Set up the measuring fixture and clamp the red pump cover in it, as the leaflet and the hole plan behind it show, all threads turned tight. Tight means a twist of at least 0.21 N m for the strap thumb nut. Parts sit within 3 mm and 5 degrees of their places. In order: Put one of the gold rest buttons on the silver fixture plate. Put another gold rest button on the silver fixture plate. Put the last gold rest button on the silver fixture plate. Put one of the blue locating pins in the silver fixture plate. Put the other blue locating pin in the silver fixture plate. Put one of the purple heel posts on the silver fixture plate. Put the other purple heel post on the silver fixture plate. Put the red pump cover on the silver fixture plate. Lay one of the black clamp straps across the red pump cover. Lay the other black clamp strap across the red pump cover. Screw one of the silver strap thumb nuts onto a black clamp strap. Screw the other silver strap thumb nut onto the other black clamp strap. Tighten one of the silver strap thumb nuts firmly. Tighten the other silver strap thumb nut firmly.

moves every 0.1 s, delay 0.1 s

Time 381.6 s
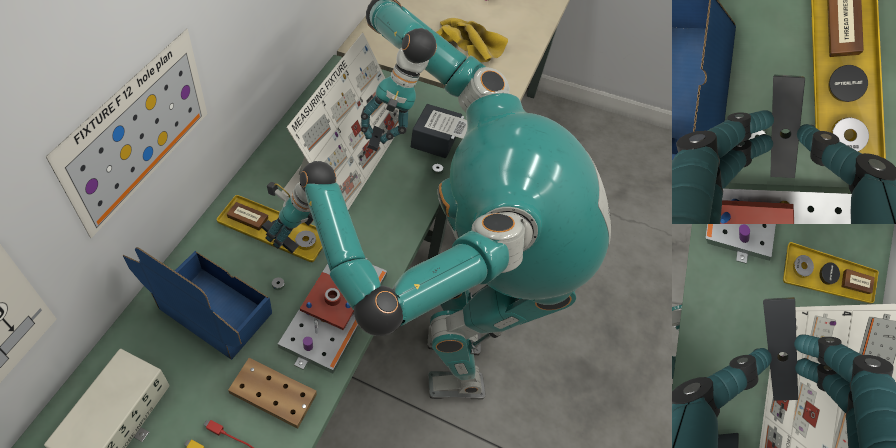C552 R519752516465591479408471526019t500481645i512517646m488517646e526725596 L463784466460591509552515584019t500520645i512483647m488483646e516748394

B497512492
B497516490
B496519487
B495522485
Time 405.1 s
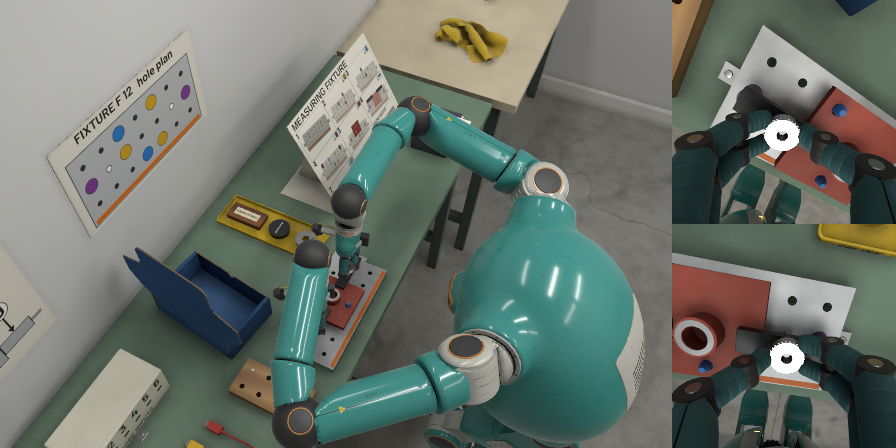C552 R502796452500600500523500597020t500481645i512519646m488519646e541738515 L485797417500600500495500600021t500520645i512482646m488482646e480758345

Rt500506498i500495498m500495498 L501501501t500494498i500505498m500505498
R500501500500498500500t500500501i500499500m500499500 L501501501500498500500t500501500i500501500m500501500
R500501500500494500500t500498500i500501500m500501500 L501500501500493500500t500502500i500499500m500499500
R500501500500486500500t500497500i500503500m500503500 L500500501500486500500t500503500i500498500m500498500
R501501500500469500500t500497499i500504500m500504500e498502501 L500501501500469500500t500504500i500496500m500497500e501494497
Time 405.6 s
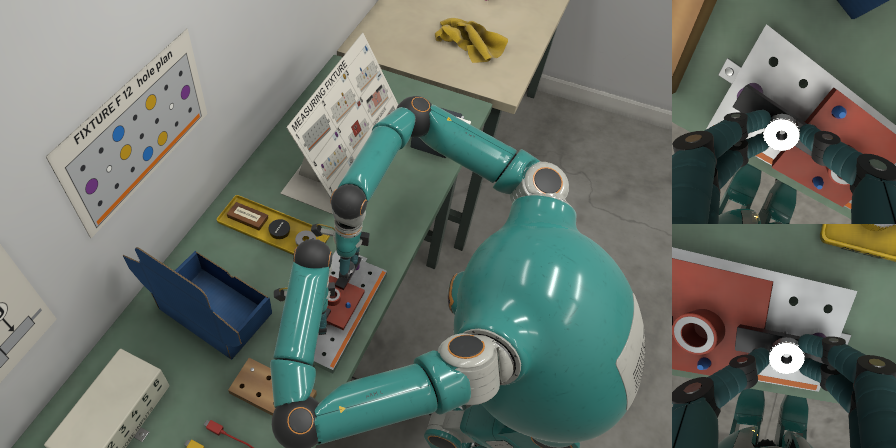C552 R502796452500600500517500599024t500479646i512521646m488520646e541738515 L485797417499600500489500599024t500521645i512480647m488480647e480758345

R501500500500454500500t500497500 L500501500501453500500t500503500m500497500
R501499500500447500500t500497500 L500500500501446500500i500497500
R501500500500445499500 L499500499500445500500m500498500
R500500501500445499500e499507501 L499499499500445500500
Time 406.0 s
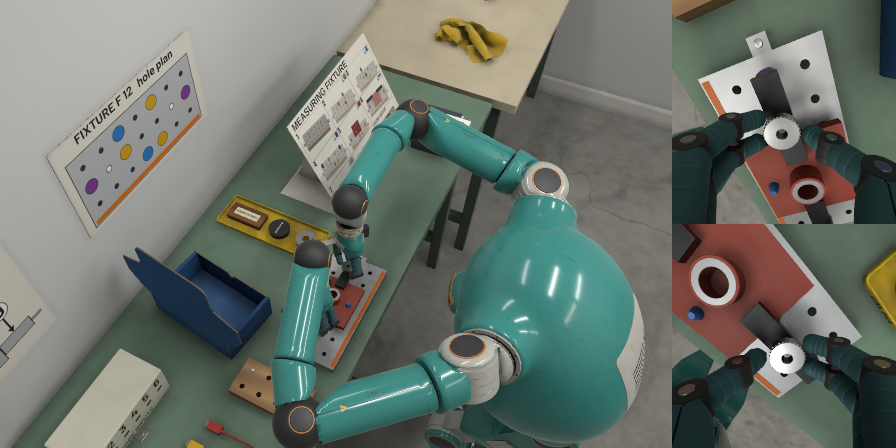C552 R502796452500600500442500581031t500476645i512524646m488524646e540742516 L485797417500600500422500562031t500525645i512476647m488477647e481756344

R500500501499446500500t500499500 L500500499500446500500t500501500
R500500501499446500500 L500500499500446501500
R501501501500445500500e500505502 L500500500500445501500
R500500501500445500500 L500500500501445500500
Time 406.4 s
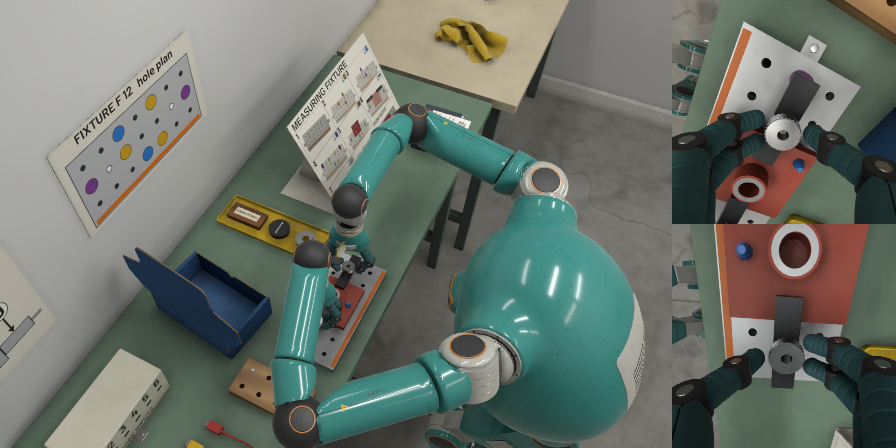C552 R502796452500600500401500513032t500475645i512524646m488524647e540745516 L485797417499600500401499485033t500525645i512476647m488476647e481754344

R500499501500445500500 L500500499501445500500e502492497
R500500501500445500500 L500500499500445500500
R499500501500445500500 L501500500500446500500
R499500501500446500500 L501500500500446500500
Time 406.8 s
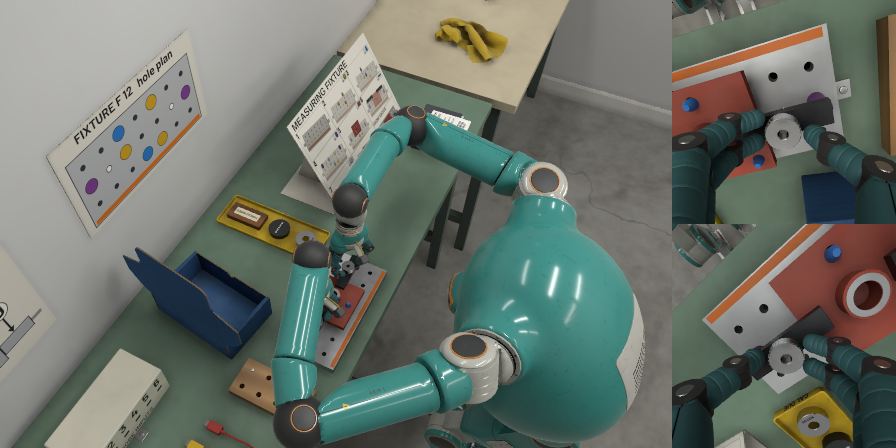C552 R502796452500600500423500436032t500475645i512524646m488524647e539748516 L485797417500600500443500417033t500525645i512476647m488476647e481752343

R499500500500446500500e499503499 L500500499500445500500
R500500500500445500500 L501500499500445501500
R499500500500445500500 L501500500501445501500
R499501500500445500500 L501500501501445500500
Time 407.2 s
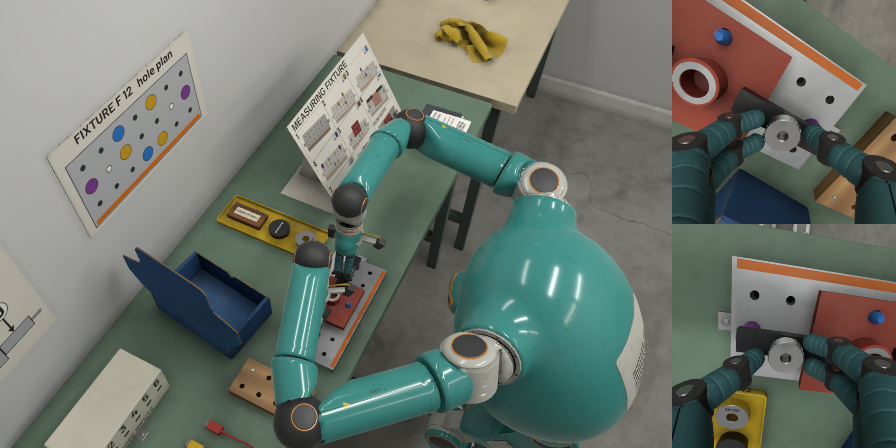C552 R502796453500600500494500400032t500475645i512524646m488524647e539750516 L485797417499600500522500402033t500525645i512476647m488476647e482751343

R499500500500445500500e499503499 L500500500500445500500e501494499
R499500500500445500500 L500500500500445500500
R499500500500445500500 L500500501501445500500
R500500499500446500500 L501500501501446500500
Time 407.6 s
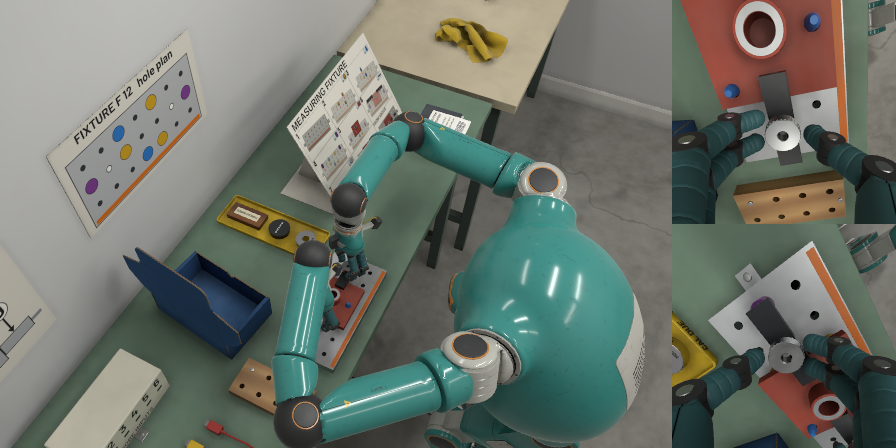C552 R502796452500600500562500421032t500475645i512524646m488524647e539751516 L485797417500600500581500441033t500525645i512476647m488476647e482749342

R500500499500446500500e500501500 L500500501500446500500
R500500499500445500500 L500500501500445500500
R499500499500445500500e501490500 L500500501500445501500e501493500
R500500499500445500500 L500500500500445501500
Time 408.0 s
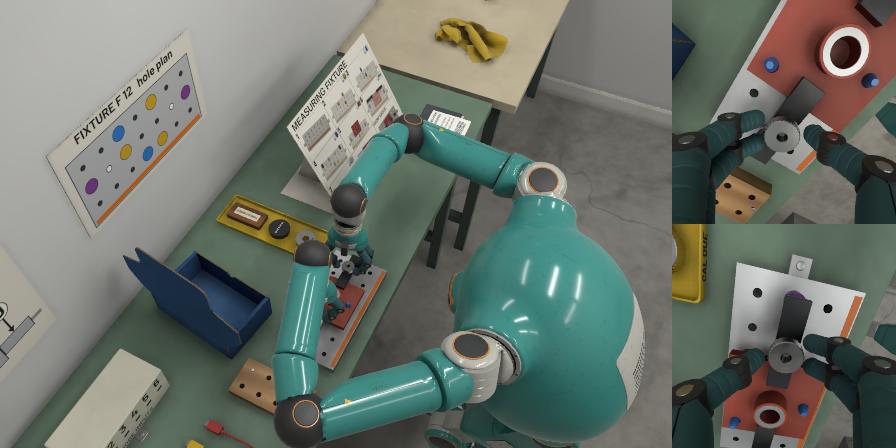C552 R501796452500600500600500501032t500475645i512524646m488524647e538751516 L485797417500600500596500529033t500525645i512476647m488476647e482747343

R500499500500445500500 L500499500500445500500
R500500499500445500500e499503499 L500500500501445500500
R500500499500449500500 L499500501501449500500
R501500500500468500500 L500500500500468500500
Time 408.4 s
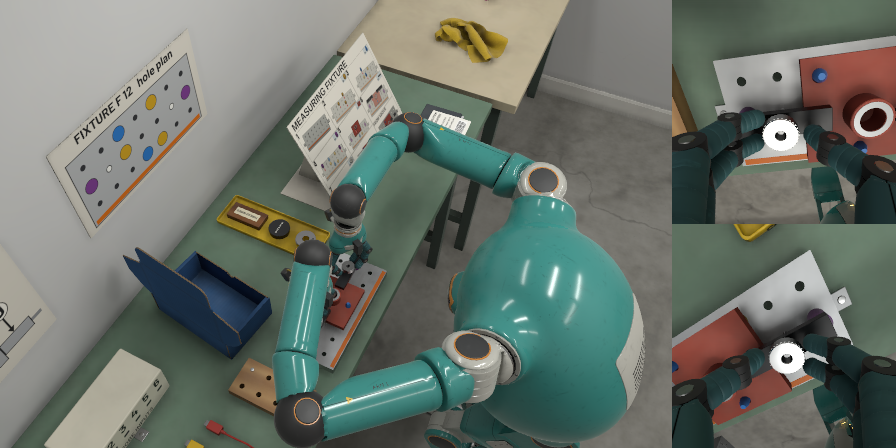C552 R501796452500600500575500566032t500475645i512524646m488524647e538751515 L485797417500600500553500585033t500525645i512476647m488476647e483746342

L500500500
hold
R500500500500500500500
hold
Rt500504500i500496500m500496500 Lt500496501i500505500m500505500
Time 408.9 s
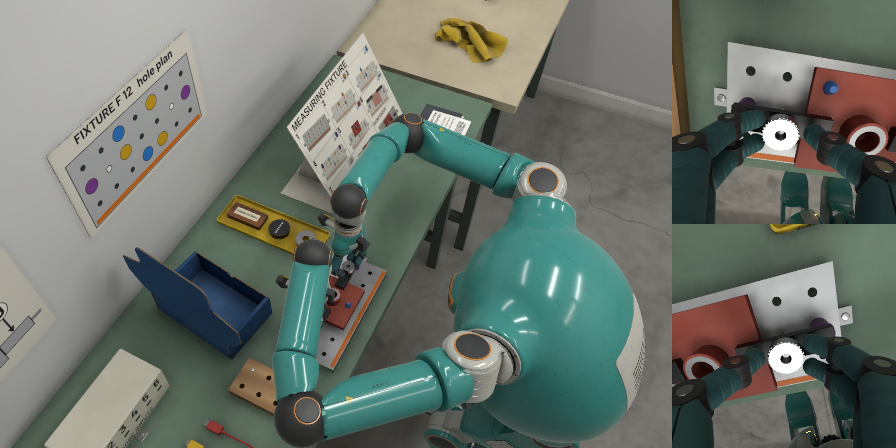C552 R502796452500600500561500579032t500475645i512524646m488524647e538752515 L485797417500600500537500593033t500525645i512476647m488476647e483745343

R500500500500502500500t500505500m500495500 L500500500500502500500i500506500m500506500
R500500500500505500500t500505500i500496500 L499500500500505500500t500495500
R500500500500513500500t500505500i500496500m500495500 L500500500500513500500t500494500
R500500501500524500500t500501500i500496500m500499500 L500500500500523500500t500494499i500500499m500500499
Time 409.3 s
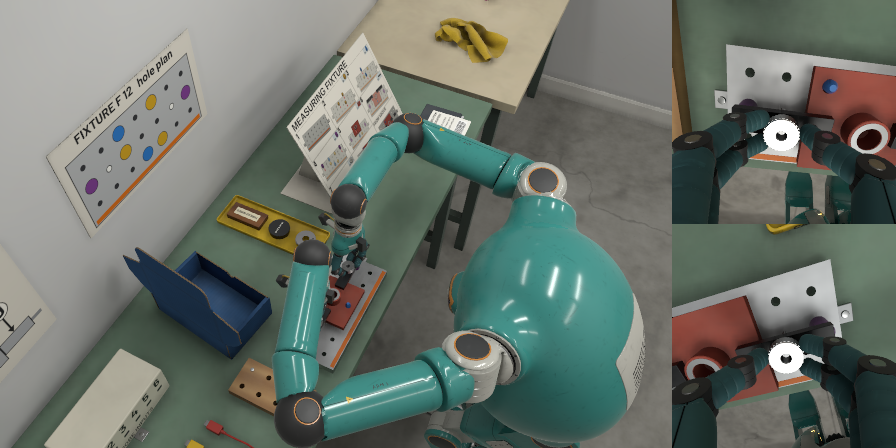C552 R502796452500600500568500573024t500479646i512520646m488520647e538752515 L485797417500600500545500589024t500521646i512480647m488480647e483746342

R500500501500537500500t500504498i500498499m500497499e501496501 L500500500500537500500t500497499i500504499m500503499
R500500501500548500500t500509496i500495498m500493497 L500500499500548500500t500493497i500508498m500507498e500500500
R500500501500552500500t500514494i500493497m500490496 L500500499500552500500t500489495i500512496m500511496
R500500501500553500500t500513495m500491497 L500500500500553500500t500487494m500511496
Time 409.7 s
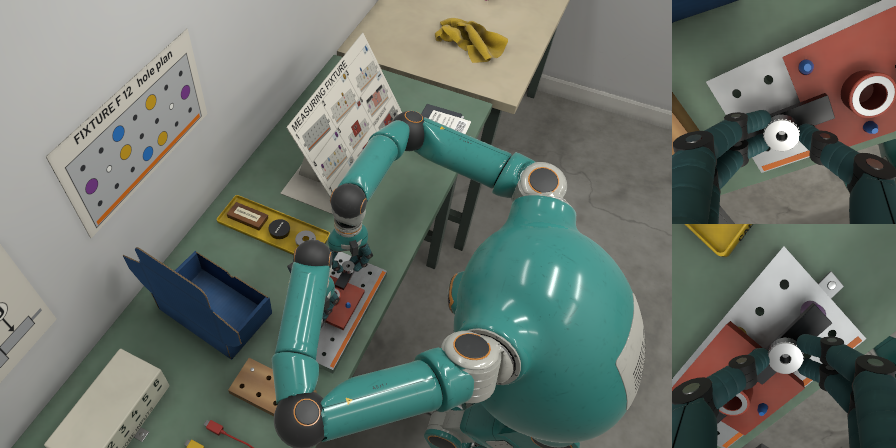C552 R501796452500600500599500516021t500480645i512518646m488519646e539750516 L485797417500600500590500543021t500520646i512482647m488481646e482746342

R500500501500554500500i500492498e501493500 L500500500499554500500t500489495i500508497m500509497
R500500501500554500500t500512496 L500500499499554500500t500491497i500506498m500506498
R501500501500553500500 L500500499500554500500
R501500500500553500500m500491497 L500500499500554499500
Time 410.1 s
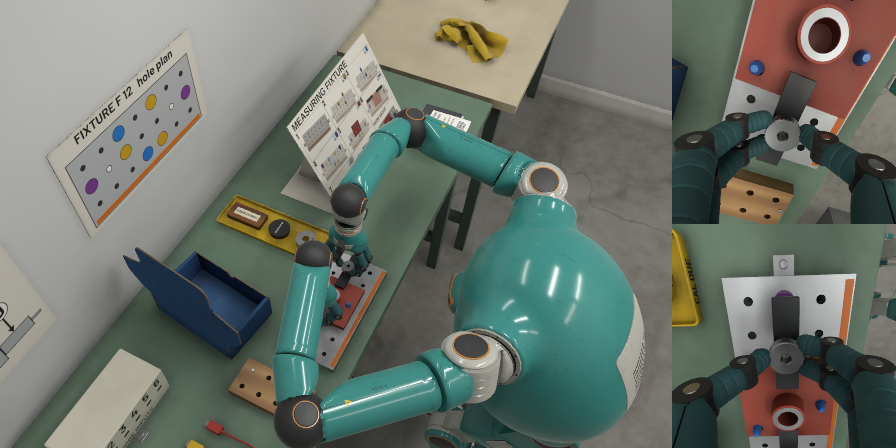C552 R501796452500600500586500449021t500481645i512518646m488519646e539748516 L485797417500600500597500475021t500520645i512482646m488482646e482748342

R501500500500554500500e501493500 L500500500499553499500t500490497e500500500
R501500500500554500500 L500500500499553500500
R501500500500553500500 L500500500500554500500
R501500500500553499500e501494500 L499500500500554499500
